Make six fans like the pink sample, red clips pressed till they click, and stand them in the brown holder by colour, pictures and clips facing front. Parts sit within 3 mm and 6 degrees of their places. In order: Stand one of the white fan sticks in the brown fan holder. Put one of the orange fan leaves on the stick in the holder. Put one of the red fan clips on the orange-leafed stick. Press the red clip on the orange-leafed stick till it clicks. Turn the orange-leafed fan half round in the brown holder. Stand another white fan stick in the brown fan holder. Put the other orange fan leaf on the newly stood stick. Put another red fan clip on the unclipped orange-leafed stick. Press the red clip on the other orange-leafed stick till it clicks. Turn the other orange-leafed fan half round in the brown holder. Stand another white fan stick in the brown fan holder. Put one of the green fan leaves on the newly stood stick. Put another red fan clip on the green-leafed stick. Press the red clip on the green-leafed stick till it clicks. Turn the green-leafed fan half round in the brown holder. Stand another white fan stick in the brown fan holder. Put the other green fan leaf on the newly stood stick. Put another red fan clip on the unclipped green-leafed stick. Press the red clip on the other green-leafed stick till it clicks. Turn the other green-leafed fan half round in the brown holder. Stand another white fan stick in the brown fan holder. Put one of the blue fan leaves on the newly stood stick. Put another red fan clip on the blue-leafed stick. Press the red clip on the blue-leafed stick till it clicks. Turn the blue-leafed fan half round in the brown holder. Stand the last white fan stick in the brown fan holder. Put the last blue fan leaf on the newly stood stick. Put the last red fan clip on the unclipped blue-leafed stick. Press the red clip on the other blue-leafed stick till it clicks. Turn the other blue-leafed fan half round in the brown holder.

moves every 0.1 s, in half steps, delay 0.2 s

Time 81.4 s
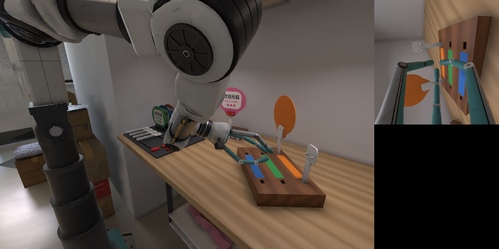C518 R559570377590543492470574560019t500485700i514508699m486508699e506491308

R408462649521514544500e534504609
R408462649521516544500e532500614
R406462649520514542500
R408460647520514542500
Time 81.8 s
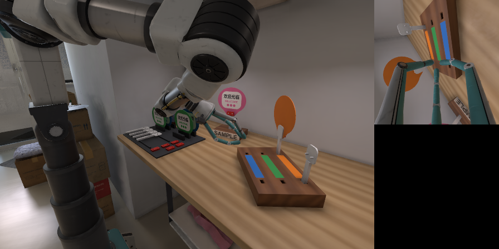C518 R545566401577563492460558571020t500484700i514508699m486508700e512493324

R408460647520514542500
R409462646521516544500e508498611
R410464648523516543500e501498611
R412464647523516543500e496496609
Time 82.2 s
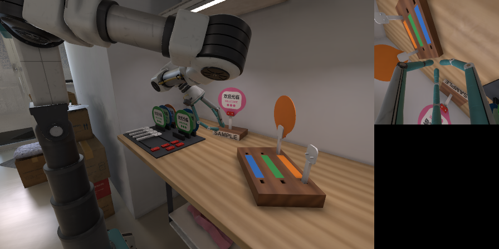C518 R529561424560580494455540580020t500484700i514508699m486508700e515494343

R412464647523514543500
R412466647523514543500
R414470647523514543500
R415472649523514543500
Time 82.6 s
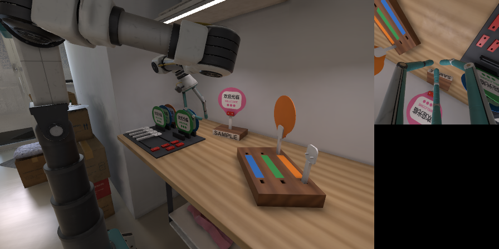C518 R515557448540592500455520587020t500484700i514508699m486508700e515494362

R415474649523514543500
R415476649523514543500
R415478649523514543500e463510590
R416478648522514541500
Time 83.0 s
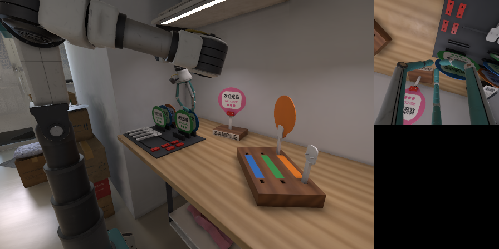C518 R500553472518598508460499592020t500484700i514508699m486508700e511495378

R416478648522514541500
R418480645522514541500
R420486640521514539500
R430492625520512534500
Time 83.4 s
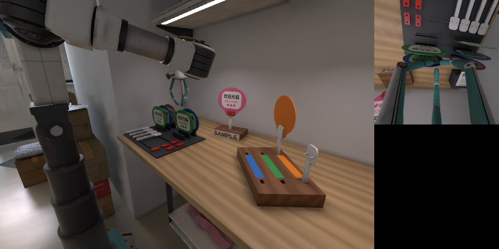C518 R486550496496598519470481593020t500484700i514509699m486508700e504497394

R440502606518510528500
R458510575513508521500
R472518549509506514500
R485516524
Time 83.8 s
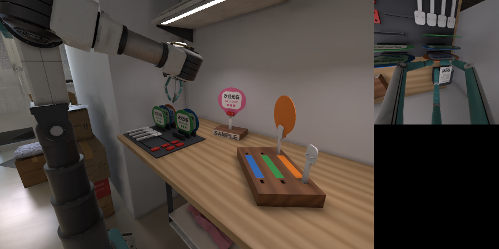C518 R474548517479593529481467592020t500484700i514509699m486508700e496499406

hold
hold
hold
hold
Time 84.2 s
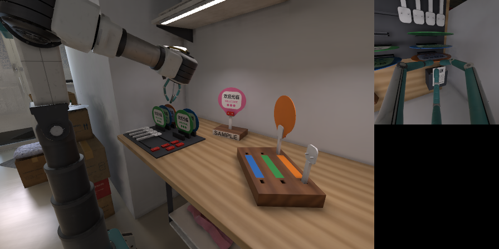C518 R470551524474591533486463592020t500484700i514509699m486508700e492502409

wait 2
R497510497502500499500
R496522493504500499500
R496532493
R496534495504500499500
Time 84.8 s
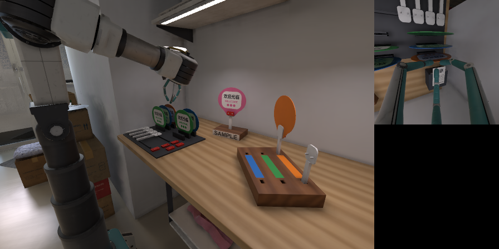C518 R470552524474590534486462591020t500484700i514509699m486508700e492502409

R496532499
R496534501
R498532501
R498528501
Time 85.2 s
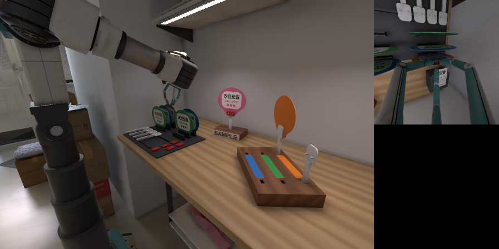C518 R470557523474590536486460591020t500484700i514509699m486508700e493506407

R498518501
hold
hold
hold
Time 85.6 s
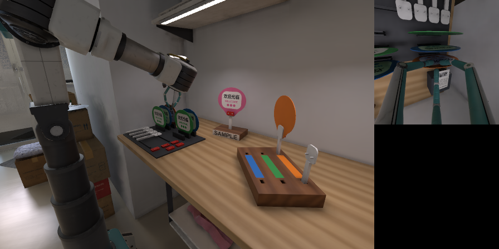C518 R470561523475590536486460591020t500484700i514509699m486508700e492508406

Rt500505500i497497500m505497500
hold
Rt500505500i497498500m505497500
Rt500505500i496498500m505497500
Rt500505500i496498500m505497500
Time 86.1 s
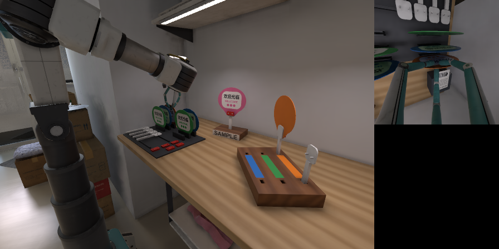C518 R470562523475590536486460591013t500488700i512506699m489506700e492508406

Rt500505500i496498500m505497500
Rt500506500i496498500m501500499
Ri496498500
Ri496498500m501499499
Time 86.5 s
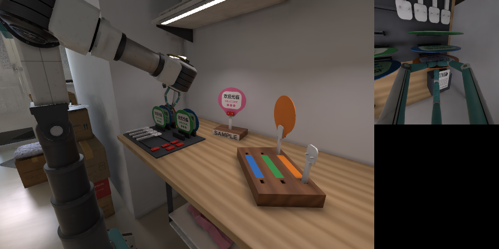C518 R470562523475590536486460591004t500492700i508504699m493504701e492508406

Rt500504498i497498499m506496498
Rt500509496i491494495m512492495
Rt500514494i485491492m518489492
R496486499t500515494i483490492m519488491e504488501
R496466499
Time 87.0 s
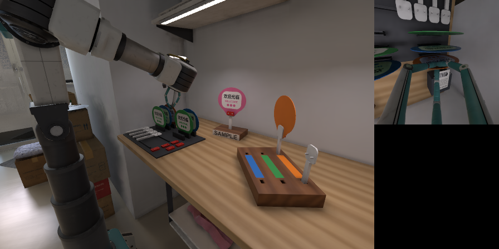C518 R470562523475590536486460591000t500496700i505503700m493505700e492508406

R495448497
R495442497
R497452497
R497470499
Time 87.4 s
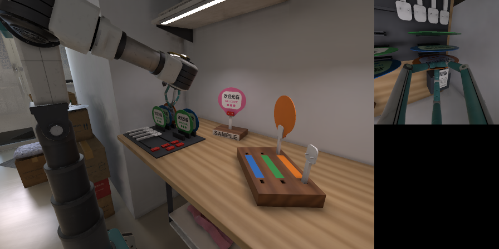C518 R470558523475590536486460591000t500496699i504503699m494504700e493506406

hold
hold
hold
hold
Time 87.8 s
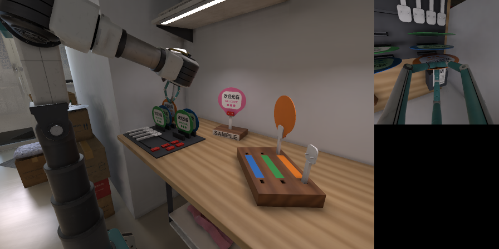C518 R470553523475590536486460591000t500496699i504503699m494504700e493504406

R503488482500502500500
R508478461500504500500
R525462429500508500500
R539450403500510500500
R560442383500510500500
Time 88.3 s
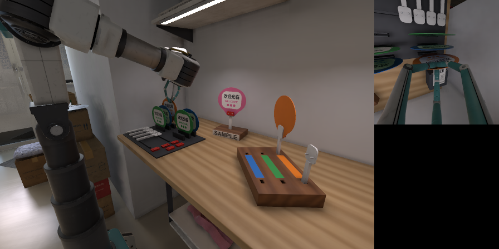C518 R470551521475590536487460591000t500496699i504503699m494504700e495504405

R574438374500510500500
R587440370500510500500e561480379
R594444370499510498500e555474374
R597450369498512501500
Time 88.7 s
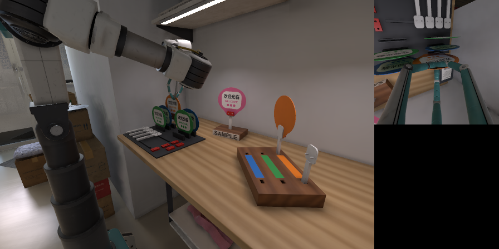C518 R479543505477590538492459591000t500496699i504503699m494504700e504504389

R597456367498512501500
R598464364498514501500
R596470363500516500500
R594476359500518500500
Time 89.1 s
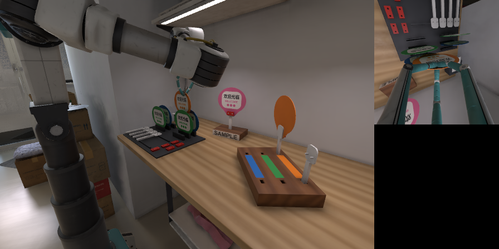C518 R495535484480590539497459591000t500496699i504503699m494504700e512500369

R592482358500518500500
R589486355499520498500
R586492353497522499500
R584494352497524499500
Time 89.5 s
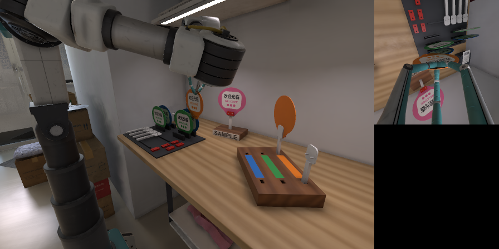C518 R510531462484589542506459591000t500496699i504503699m494504700e514498346

R580496349498524501500
R579498350500524500500e461444351
R579500350500524500500e451440354
R579500350500524500500
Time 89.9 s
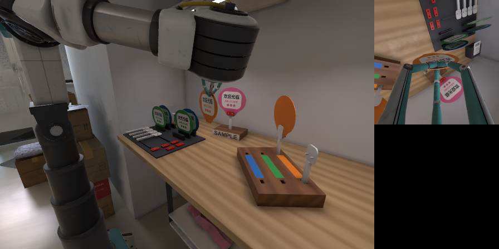C518 R525531439489590543517459590000t500496699i504503699m494504700e511493323

R580500349500524500500
R581502351499524498500
R581502351499524498500
R581502351499524498500
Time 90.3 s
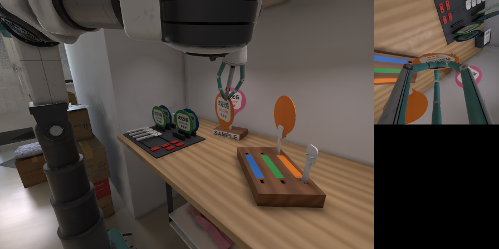C518 R538531415495589544529459586000t500496699i504503699m494504700e504483301

R583502350499524498500
R581502351499524498500
R581504351499524498500
R580504353500524500500
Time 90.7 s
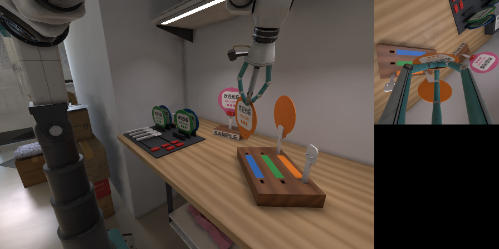C518 R552532392501589545540459582000t500496699i504503699m494504700e494472287

R580504360500524500500e468466473
R577504377499520498500e482486485
R572502400499518498500
R560500434
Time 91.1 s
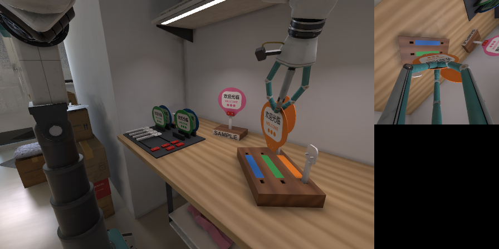C518 R565533369507589545550458576000t500496699i504503699m494504700e487463280

R546500460
R525500481
R513498494
hold
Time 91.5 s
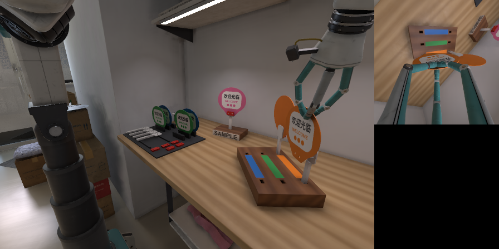C518 R576534355510589544555458572000t500496699i504503699m494504700e487463280

hold
hold
hold
hold
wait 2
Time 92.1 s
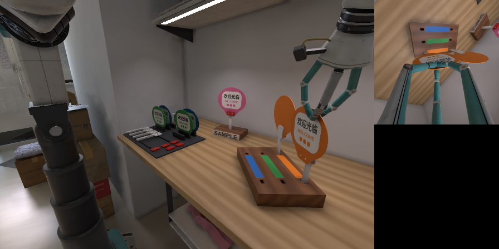C518 R579534354511589544555458572000t500496699i504503699m494504700e488464281

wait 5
R503496501502500499500
R509494501
R513494502
R515496501
R515496501
R515496499
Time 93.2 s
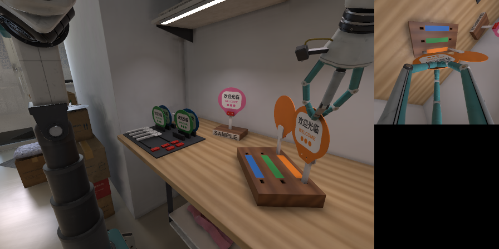C518 R580534354511589544555458572000t500496699i504503699m494504700e489465281

R513496500
R509498503
R507498502
R506498500
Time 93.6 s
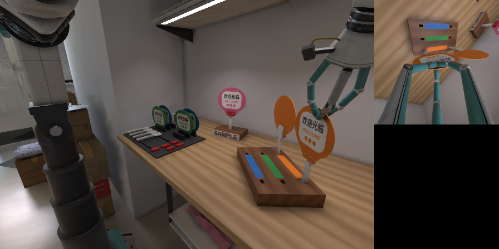C518 R583534354511589544555458572000t500496699i504503699m494504700e490467283

R505498496
R505496496
R506494498
R505494503
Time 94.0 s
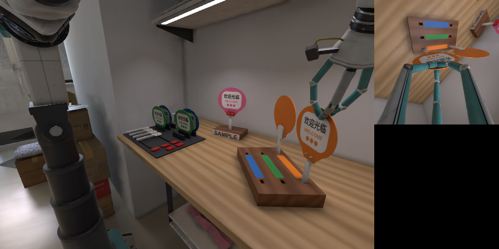C518 R584534355511589544555457572000t500496699i504503699m494504700e492469284

R503494503
R503496501
R502496499
hold
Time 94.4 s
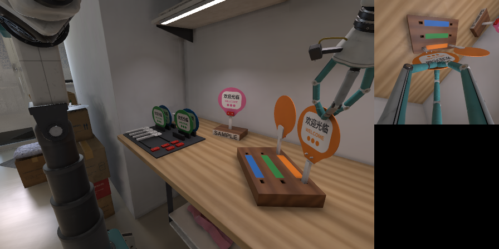C518 R586534354511589544555458572000t500496699i504503699m494504700e492470285

hold
hold
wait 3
Rt500507497i492495496m509494496
Rt500499500i500500501m500500501
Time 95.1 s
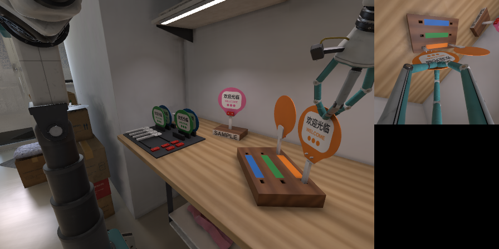C518 R586534354511589544555457572000t500496699i504503699m494504700e493470285

Ri501500500m499500500
Rt500499500i501501500m499501500
Rt500498500i502501499m499501499
Rt500497499i502501499m498501499
Rt500490500i507504500m494504499
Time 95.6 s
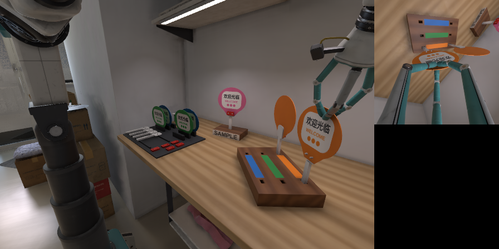C518 R586534354511589544555457572003t500495700i506504699m492505701e493470285

Rm494503500
Rm496502500
Rt500498500m499500500
Ri501500500
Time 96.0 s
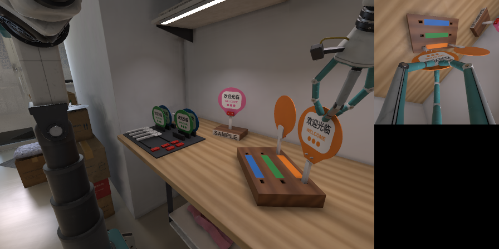C518 R586534354511589544555457572017t500486699i512507699m487509700e493470285

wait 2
R497478491
R494460483t500497500i503502500m498501500
R490442476500498500500t500492500i507504500m494503500
R477440482497494499500t500493500m494503500
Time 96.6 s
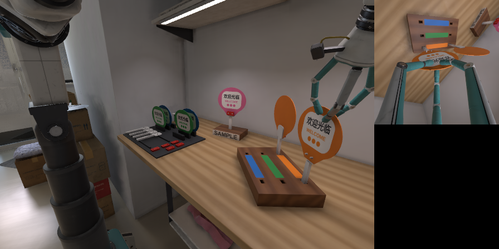C518 R587533354511589544555457572020t500484700i514508699m486509700e493470285

R454458503495484497500
R430484530492472494500
R404514559491460492500
R385536580489454491500
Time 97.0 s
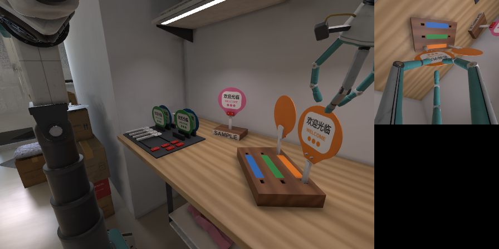C518 R583525352510589544552458575035t500476700i521512699m480512700e491467283

R373550595489450491500
R366556599489448491500
R363558600489446491500
R363556600489444491500
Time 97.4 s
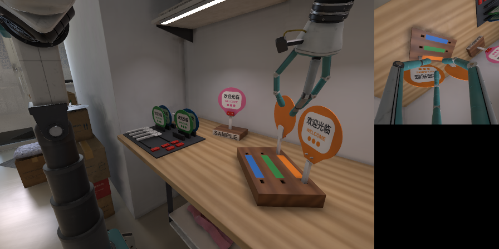C518 R566531364504592539530461587035t500476700i521512699m480512700e488464281

R361558601487444492500
R363556602487444492500
R361556603489444491500
R363556602488446489500
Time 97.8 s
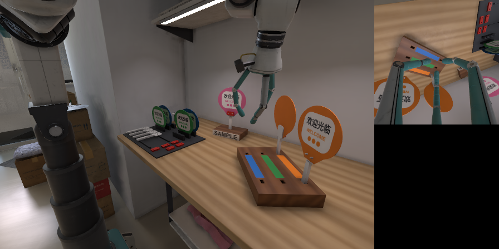C518 R544541379498594533501467594035t500476700i521512699m480512700e489465281

R363556602488446489500
R363558602488446489500e549588570
R364558604489446491500
R364560604489446491500
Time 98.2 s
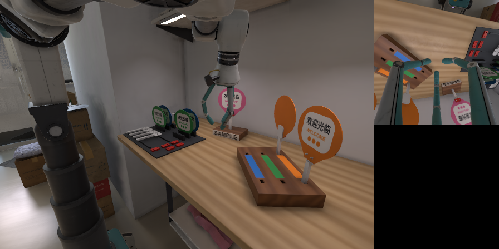C518 R523550394495597525471474592035t500476700i521512699m480512700e495476288

R363560602488446489500
R361560601488446489500
R360558599488448489500
R358558600488448489500
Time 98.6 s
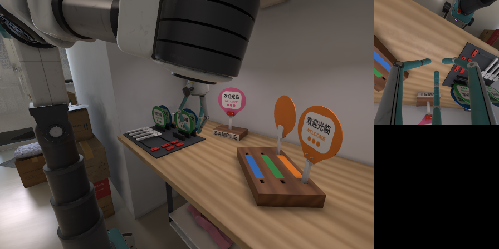C518 R502560410493598517444482581035t500476700i521512699m480512700e503492304

R355556597488448489500
R354556595488448489500
R357556590488448489500
R364558585489452491500
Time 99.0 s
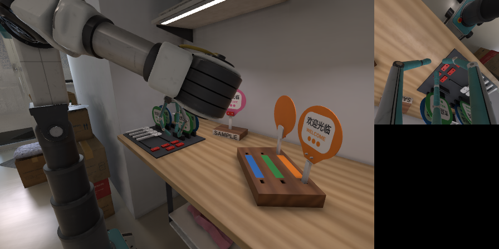C518 R480570425495600508422491562035t500476700i521512699m480512700e507510329

R382562571491460492500
R406564554494468494500
R437558533496480495500
R464550518499488496500
